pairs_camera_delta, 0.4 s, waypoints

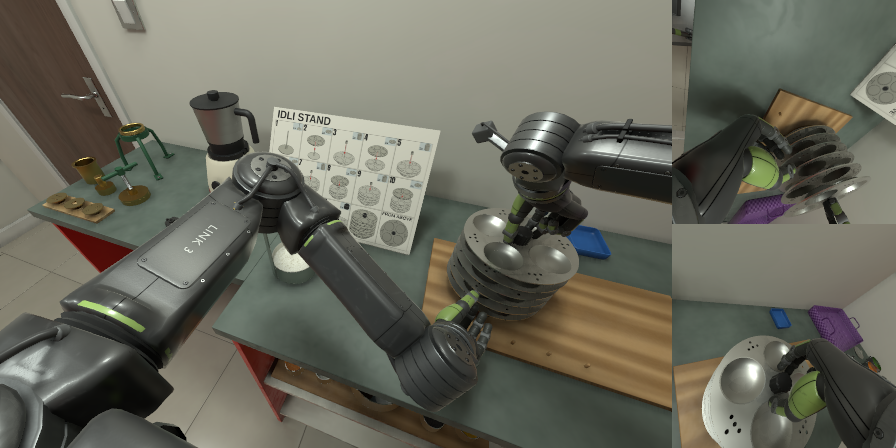R 336 17 505, 0 73 68, 94 -24 26, 40, tips 15 20 125, 24 74 125, 7 74 125, -10 40 66, -22 39 59. L 229 134 481, 71 -46 54, 2 -75 -66, 13, tips 15 -33 124, 21 -61 125, 4 -61 125, -13 -61 121, -28 -63 110. Base. Camera 542, 0 -73 -69

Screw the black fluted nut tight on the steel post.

R: position x=+0 y=+0 z=+0 rotation rx=+0.3 ry=-36.5 rz=-34.3 grip=+1 thumb thumb_x=-1 thumb_y=-1 thumb_z=-1 index index_x=+0 index_y=+0 index_z=+0 middle middle_x=+0 middle_y=+0 middle_z=+0 ring ring_x=+0 ring_y=+0 ring_z=-1 little little_x=+0 little_y=+0 little_z=+1 | L: position x=+1 y=+0 z=+0 rotation rx=+0.0 ry=-0.1 rz=-0.2 grip=+1 thumb thumb_x=+0 thumb_y=+0 thumb_z=+0 index index_x=+0 index_y=+0 index_z=+0 middle middle_x=+0 middle_y=+0 middle_z=+0 ring ring_x=+0 ring_y=+0 ring_z=+0 little little_x=+0 little_y=+0 little_z=+0 | base forward=+0 left=+0 turn_left=+0.0
